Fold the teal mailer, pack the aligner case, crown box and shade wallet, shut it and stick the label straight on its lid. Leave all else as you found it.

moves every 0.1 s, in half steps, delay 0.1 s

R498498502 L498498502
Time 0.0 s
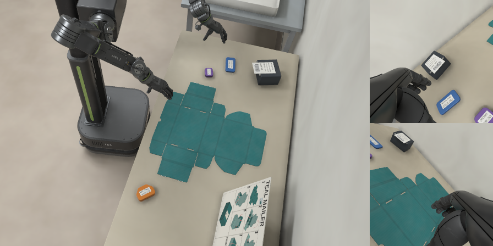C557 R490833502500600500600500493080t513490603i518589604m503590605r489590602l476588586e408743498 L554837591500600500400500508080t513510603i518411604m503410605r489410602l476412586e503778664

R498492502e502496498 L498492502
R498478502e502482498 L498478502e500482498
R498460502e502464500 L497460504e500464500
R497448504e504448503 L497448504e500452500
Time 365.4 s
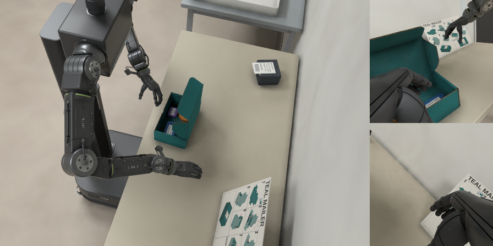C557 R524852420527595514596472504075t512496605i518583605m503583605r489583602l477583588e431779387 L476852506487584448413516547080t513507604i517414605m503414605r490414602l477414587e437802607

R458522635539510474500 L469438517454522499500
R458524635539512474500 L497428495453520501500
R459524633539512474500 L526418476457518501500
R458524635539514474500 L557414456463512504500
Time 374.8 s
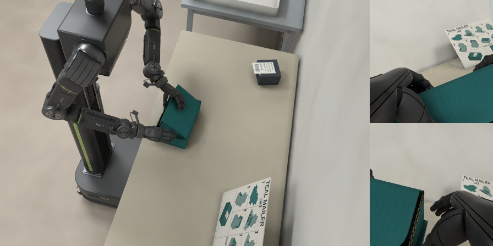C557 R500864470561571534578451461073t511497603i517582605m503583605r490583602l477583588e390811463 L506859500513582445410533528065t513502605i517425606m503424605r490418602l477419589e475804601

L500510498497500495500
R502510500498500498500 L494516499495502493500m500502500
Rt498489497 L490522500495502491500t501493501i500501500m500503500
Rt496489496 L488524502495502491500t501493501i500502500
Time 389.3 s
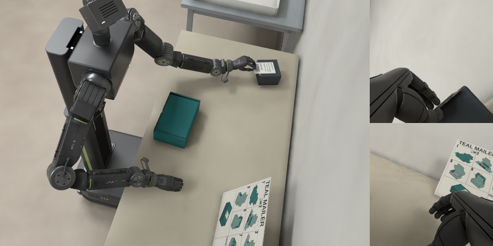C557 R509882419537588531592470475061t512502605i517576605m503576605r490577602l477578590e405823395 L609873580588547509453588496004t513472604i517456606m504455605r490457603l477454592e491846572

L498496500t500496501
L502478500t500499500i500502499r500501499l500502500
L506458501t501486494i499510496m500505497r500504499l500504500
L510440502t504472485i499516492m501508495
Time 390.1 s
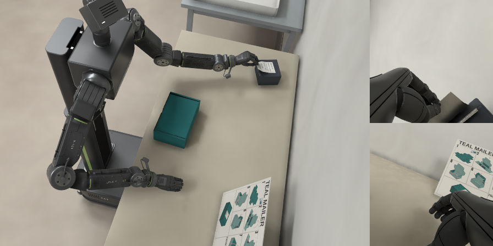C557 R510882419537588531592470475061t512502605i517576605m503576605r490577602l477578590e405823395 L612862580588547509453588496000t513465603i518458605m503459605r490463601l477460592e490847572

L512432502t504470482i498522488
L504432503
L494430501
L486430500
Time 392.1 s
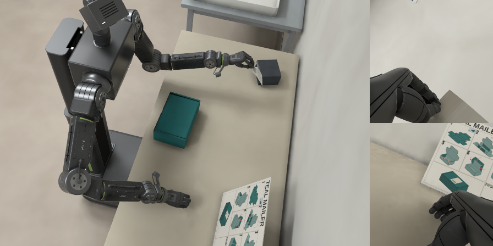C557 R517884402523592532595485474061t512502605i517576605m503576605r490577602l477578590e421810384 L597840552587548490453588507000t514464603i517458605m504458605r491464600l477460592e476854568

R500498502 L433502384502530500500
L435502384502530502500
L433502384502532502500
L433500384500532502500
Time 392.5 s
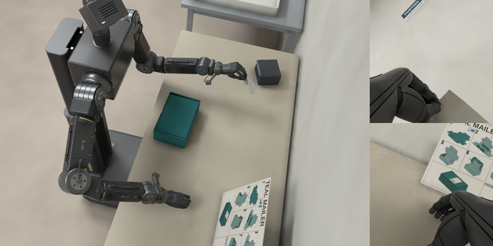C557 R517884402523592532595485474061t512502605i517576605m503576605r490577602l477578590e421810384 L587841533585548478454587516000t514464603i517458605m504458605r491464600l477460592e469856567

L433500384500532502500
L435500384500532500500
L435502384502532502500
L435502384502528502500
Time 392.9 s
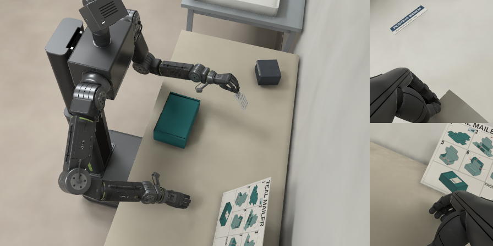C557 R517884402523592533595485474061t512502605i517576605m503576605r490577602l477578590e421810384 L576841513579549464457587524000t514464603i517458605m504458605r491464600l477460592e466857566

L436500391502524502500
L454500420500518500500
L473498455t502472484i497524487
hold
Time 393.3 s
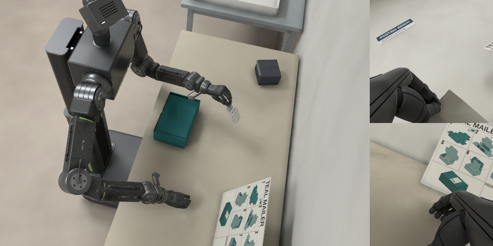C557 R517884402523592533595485474061t512502605i517576605m503576605r490577602l477578590e421810384 L566841495573551454459586530000t514464603i517458605m504458605r491464600l477460592e465857562

hold
hold
hold
hold
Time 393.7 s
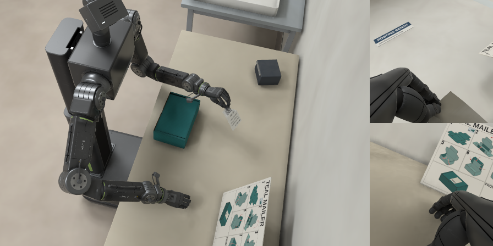C557 R517884402523592533595485474061t512502605i517576605m503576605r490577602l477578590e421810384 L565841493572550453460586531000t513465603i518459605m504458605r491464600l477460592e465857562

hold
L499500504
R497498504
hold
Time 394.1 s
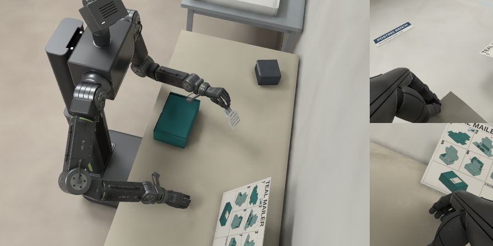C557 R517884402523592533595485474061t512502605i517576605m503576605r490577602l477578590e421810384 L565841493572550452460586531000t513465603i518459605m504458605r491464600l477460592e465857562

L497498504
hold
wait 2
B496500500
B485500500
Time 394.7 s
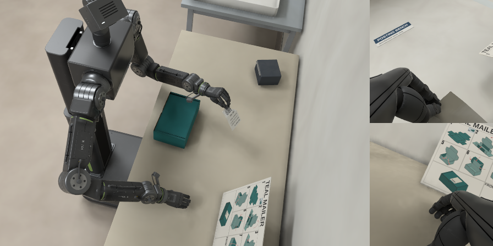C557 R517884402523592533595485474061t512502605i517576605m503576605r490577602l477578590e421810384 L565841493572550452460586531000t513465603i518459605m504458605r491464600l477460592e465857563

B469500501
B455499501
B447498501
B446498501
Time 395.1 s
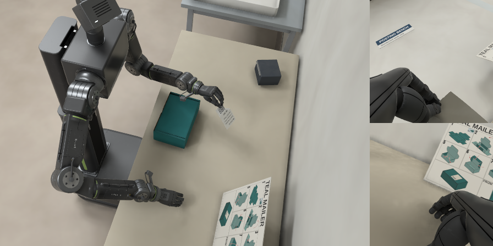C557 R507885404523592533596485475061t512502605i517576605m503576605r490577602l477578590e410810386 L555842496572550453460586531000t513465603i518459605m504458605r491464600l477460592e453857565

B452499502
B463499501
B478500501
hold
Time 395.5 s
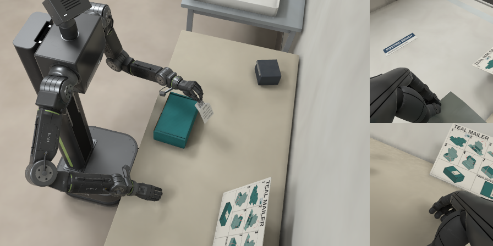C557 R485884409523592533596485475061t512502605i517576605m503576605r490577602l477578590e391810391 L533840501573550453461587531000t513465603i518459605m504459605r491464600l477460592e434857569

hold
hold
hold
L493496503
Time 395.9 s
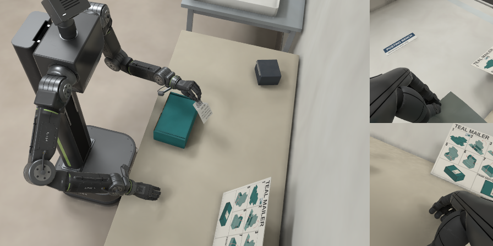C557 R485885410523592533596485475061t512502605i517576605m503576605r490577602l477578590e389810391 L533842501572550453460586531000t513465603i518459605m504459605r491464600l477460592e432857570

hold
hold
hold
hold
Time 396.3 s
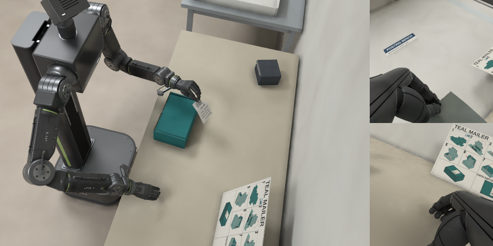C557 R485884410523592533596485475061t512502605i517576605m503576605r490577602l477578590e389810391 L532841501573550453460586531000t513465603i518459605m504459605r491464600l477460592e432857570

hold
Le494502489
R502494511498496500500t500504500i500496500m500496500r500497500l500494502 L498496500502502502500
R514486537494482499500t500505500i500495500m500495500r500495500 L501492492508508513500
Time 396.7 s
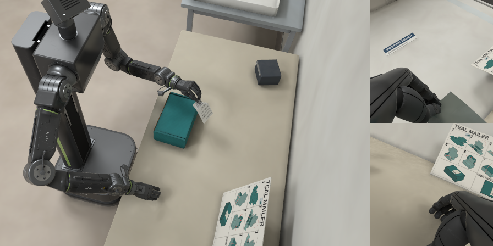C557 R485884410523592533596485475061t512502605i517576605m503576605r490577602l477578590e389810391 L532841501573550453460586531000t513465603i518459605m504458605r491464600l477460592e432857570

R530476565490468500500i500495500m500495500l500495501 L506484487517514523500
R539468585486458500500t500501500i500499500m500499500r500496500 L512476490520522527500e578478531
R544462594484454501500t501511500i500494500m500497500 L517468497520528527500e603462563
R543456598484454499500t500502500i500499500m500499500 L519458511513536520500
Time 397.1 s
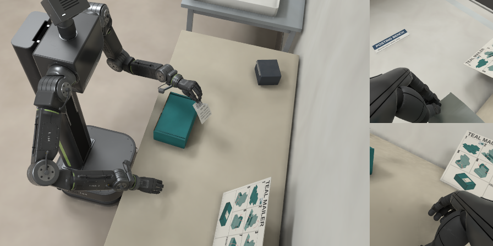C557 R489882417519593531598484489052t513507605i517571605m503571605r490572602l477572592e394809390 L533840499564560452455580539000t513465603i518459605m504458605r491464600l477460592e437856569

R543454600484454499500t500509500i500495500m500497500 L515454523506540511500
R541452600486452500500t500497500i500502500m501500500 L503456531494540497500
R541454600486452500500t500497500m500501500 L491466531482534487500
R541454598486452498500i500502500m500501500 L472478522471526479500
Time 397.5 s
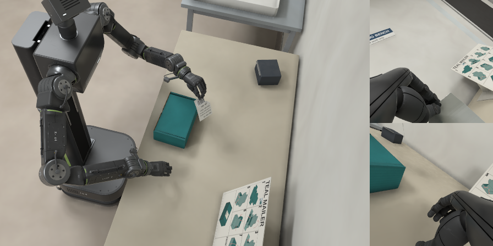C557 R496875432511596526598485516042t513513605i517567605m503569605r490571602l477572592e404810391 L535833500549567444458574552000t512465603i518459605m504458605r491464600l477460592e454847586

R540458593486452498500 L459496516465512476500
R537462589484454498500 L446518506466498474500t504471483m501513492e499458571
R533464584484454498500 L434534496465486476500e471500530
R530466578484454498500 L424542482471474481500e432550483
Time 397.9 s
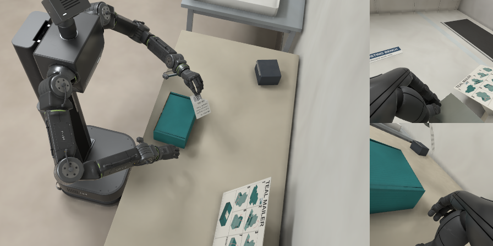C557 R502869447505598521590486542048t513509605i517570605m503570605r490571602l477572592e415812394 L530831502550550430474586543000t512465603i518459605m504458605r491464600l477460592e457837602

R528470569486452500500 L421546473476466486500e397584445
R527472563486452500500 L427544472483458491500
R523476558486454498500 L437542474490454496500
R520478554484454498500 L449536478495454503500
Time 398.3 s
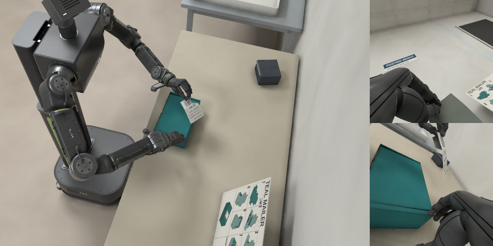C557 R507864459501599513575491565048t513509605i517570605m503570605r490571602l477572592e427812399 L518838499565535433477594526000t512466603i518459605m503458605r491464600l477460592e443848596

R518480551484454498500 L456532483501454508500
R517480549484454499500 L462526486502454511500e387532395
R513484545486458500500 L467522489506454511500e413516411
R507488532490470500500 L471518491508454513500e441506428
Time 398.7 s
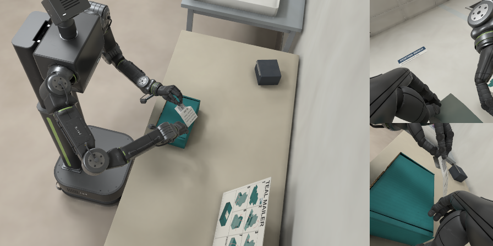C557 R511861467500600505556496583048t513509605i517570605m503570605r490571602l477572592e437812405 L511843496579536451469593517000t512466603i518460605m503458605r491464600l477460592e421858578

R503494517 L477514494510458514500e459502441
L483508495e476502462
Le489500480
L494500499502494502500
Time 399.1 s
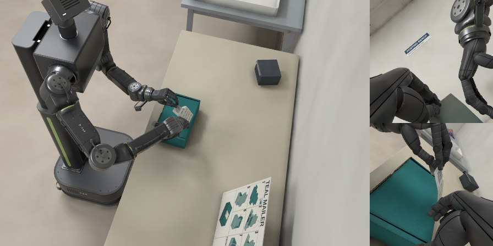C557 R512860470499600500544500590048t513509605i517570605m503570605r490571602l477572592e442811409 L508846495586543472459590513000t512466603i518460605m503458605r491464600l477460592e413858568

hold
hold
L502504500500498500500e512502502
L507510497498496500500e522502503
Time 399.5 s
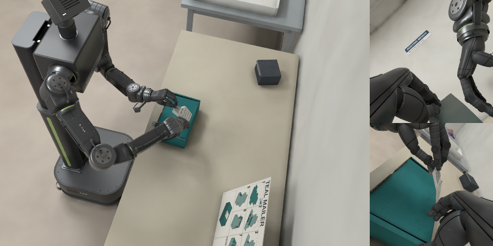C557 R512860470499600500544500590048t513509605i517570605m503570605r490571602l477572592e442811409 L507846495586544475458590513000t512466603i518460605m503458605r491464600l477460592e412858567

L507518497t506471483i497522487m502513491r500501499e527502508
L504522501e526500514
L500522502r499499500e525500518
L497520504e523500520
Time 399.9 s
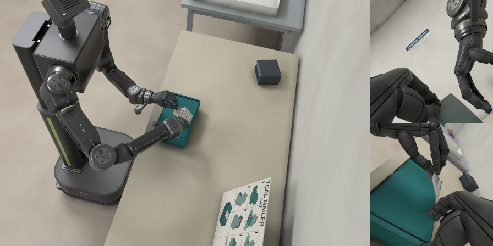C557 R512860470499600500545500590048t513509605i517570605m503570605r490571602l477572592e442811409 L508849494586544476457590511000t512466603i518459605m503458605r491465599l477460592e415858568

L487522506e520498525
L476526508e510498528
L468534511e498498528
R499498506 L468540511e492498523
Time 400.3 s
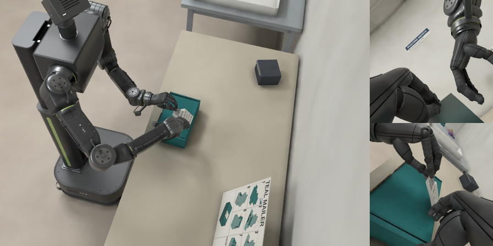C557 R512860470499600500545500590048t513509605i517570605m503570605r490571602l477572592e442811409 L507853495586544476457590511000t512465603i518459605m503458605r490463600l477460592e418858572

R507502530 L470544509e493498519
R517508557 L474544508
R526512579 L483532507
R529514588
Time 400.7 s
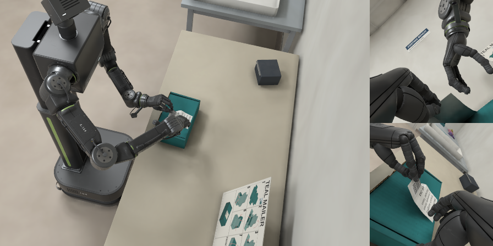C557 R513860474499600500544500590048t513509605i517570605m503570605r490571602l477572592e444812411 L502859496586544476458590511000t512465603i518459605m503458605r490463600l477460592e417858576

R528512591
R525514587500502498500 L496502501
R516526563
R509540536
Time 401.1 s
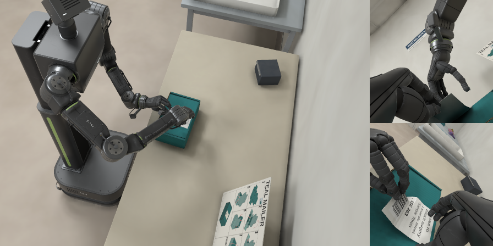C557 R518863488499600500545500589048t513509605i517570605m503570605r490571602l477572592e452814421 L501862497586544476457590511000t512465603i518459605m503458605r490463600l477460592e417858576

R502544514e503514519
R499540504
R498528500
Lt505478489i498518491m501510494
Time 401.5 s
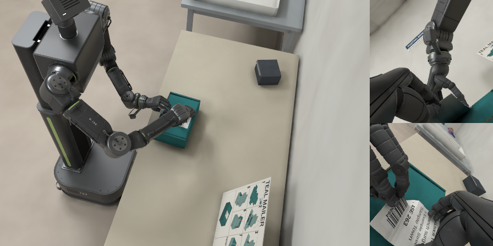C557 R519869492500600500545500589048t513509605i517570605m503570605r490571602l477572592e453817425 L501862497586544476457590511000t512465603i518459605m503458605r490463600l477460592e417858576

Lt501492497i499506497m500504498
Lt500501500i500499500m501500500
Lt500501500m501499500r500498500l500498500
Lt500502500i500499500m500498499r500497500l500497500
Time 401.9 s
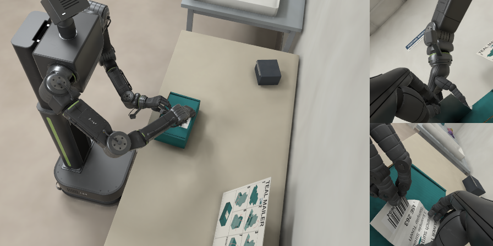C557 R519869492500600501545499589048t513509605i517569605m503569604r490571602l477572592e453817425 L501862497586544476458590511000t512466603i517458605m503457605r490463600l477460592e417858576

Ri501501500m500501502 Lt500503500i500499500m500498499r500497500l500496500
Lt500507500i500491500m500493499r499492501l500494500
Rm500502502 Lt500510501i500488499m500492500r499489502l500488500
Lt501512502i500492500r500489502
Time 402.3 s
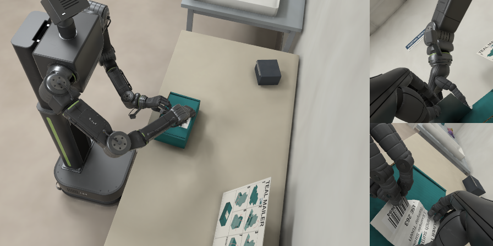C557 R519869492501600501545499589048t513508605i518570605m504569605r490571602l477572592e453817425 L501862497586544476457590511001t512468603i518455606m503454605r490459600l477456592e417858576

Ri499500500 Lm500497501
Lt500501501r500496501
Rm499503502 Lt500496500i500501500
hold
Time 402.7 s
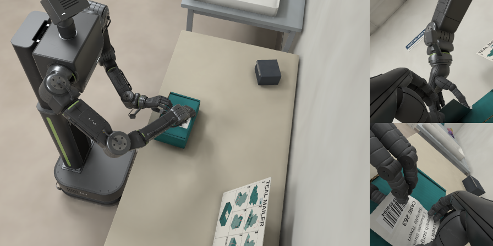C557 R519869492501600501545499589048t513508605i518570605m504569605r490571602l477572592e453817425 L501862497586544476457590511019t513478605i518447606m503447605r490448602l477446592e417858576

Rt499501500
hold
hold
Rm500504502
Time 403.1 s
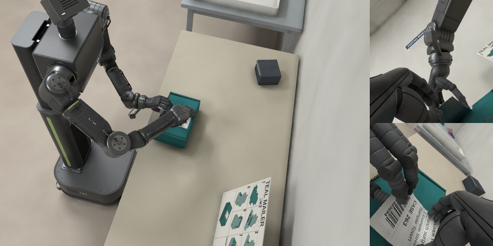C557 R519869492501600501545499589048t513509604i517570605m503569605r490571602l477572592e453817425 L501862497586544476457590511014t513474604i518447605m503447605r489447602l477445592e417858576

L502500500
L502502498
hold
hold
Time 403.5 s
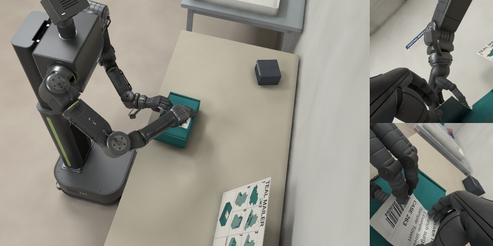C557 R519869492501600501545499589048t513509604i517570605m503569605r490571602l477572592e453817425 L501862497586544476457590511014t513474604i518447605m503447605r489447602l477445592e417858576

hold
Rm500505502 L498506502
L496512501
L491520503
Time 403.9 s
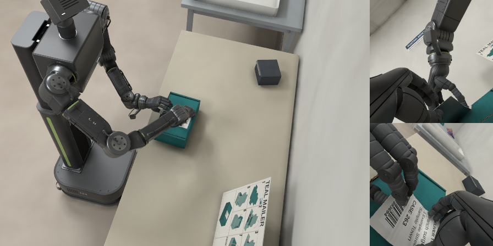C557 R519869492501600501545499589048t513509604i517570605m503569605r490571602l477572592e453817425 L501862497586544476457590511014t513474604i518447605m503447605r489447602l477445592e417858576

Rm499505502 L487522504
L485518506
L483512507
L478504509
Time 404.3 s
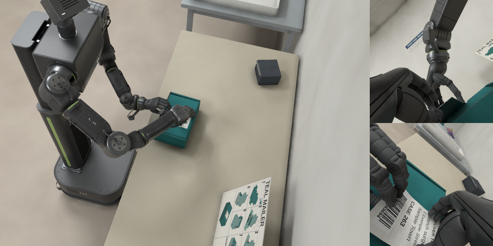C557 R519869492501600501545499589048t512509604i517570605m503569605r490571602l477572592e453817425 L499866497587544476458590511014t513474604i518447605m503447605r489447602l477445592e417858577

Rt500501500 L474498508
L468492509
R498512500 L462488512
R498500500m500506502 L449478516
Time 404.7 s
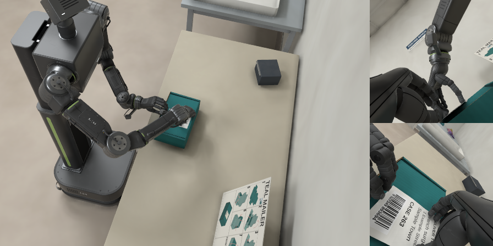C557 R519869492501600501545499589048t512509604i517570605m503569605r490571602l477572592e453817425 L494865498586544476457590511014t513474604i518447605m503447605r489447602l477445592e414857579

R496488499t500503500i500497500m500500501r500497500l500497500 L436468520
R484480498t500507500i500496500m500499500 L423454524e447484538
R472474498t501518498i500491500m500494499r500494500l500494500 L421446526e447482538
R462482494t502528493i500485498m500490498r500495500 L438456521e463486529
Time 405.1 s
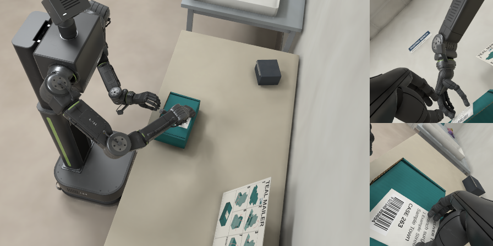C557 R518868492500600501545500589042t513513604i517567605m503569606r490568602l477569592e453816424 L485860502586545476457590511014t513474604i518447605m503447605r489447602l477445592e407855583

R460494494t503530490i500483497m500488498r500494500l500495500
R473508494t499492502i500500501m500498501
R486518496m500500501
R494524499i500508502m500502501
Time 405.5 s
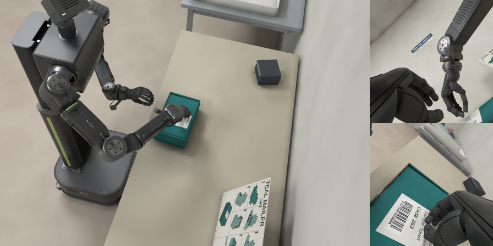C557 R513867491500600500545500589013t514532601i517556605m503560605r490562602l477564592e450816420 L478856503586544476457590511014t513474604i518447605m503447605r489447602l477445592e402854587

R496526499
R496520501
R498510502
R498498500
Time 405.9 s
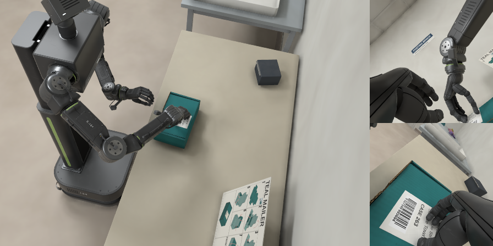C557 R513869491500600501545499589029t512519604i517560606m503561605r490561602l477564592e449817420 L478856504586544476457590511014t513474604i518447605m503447605r489447602l477445592e402854587

R496486501t501498500i501501500
R477478506
R457474514t501499500
R441488517
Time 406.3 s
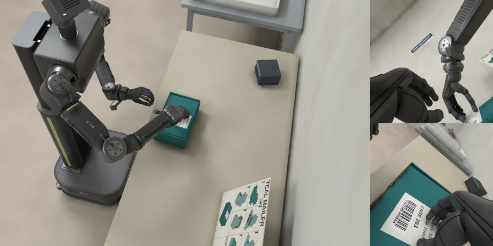C557 R511868491500600500545500589031t513517604i518561606m503561605r490561602l477564592e449817420 L479856503586544476457590511014t513474604i518447605m503447605r489447602l477445592e402854587

R438504519
R455522513t500501500
R474530510
R489526504
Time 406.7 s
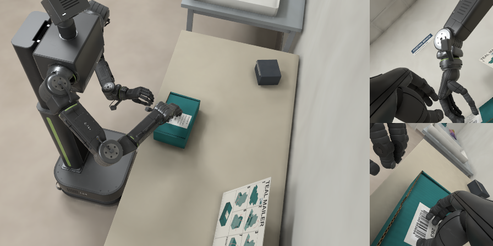C557 R503869494500600500545500589031t513517605i518561606m503561605r490561602l477564592e446818417 L478856503586544476457590511014t513474604i518447605m503447605r489447602l477445592e402854587

R495512503
R496496501
R498482502e507486497
R504474511
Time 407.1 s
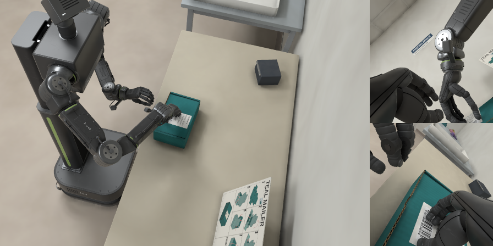C557 R502870494500600500545500589030t513518604i518561605m503561605r490561602l477564592e445819417 L479856503586544476457590511014t513474604i518447605m503447605r489447602l477445592e402854587

R511474520
R514488528
R515506531
R512522524
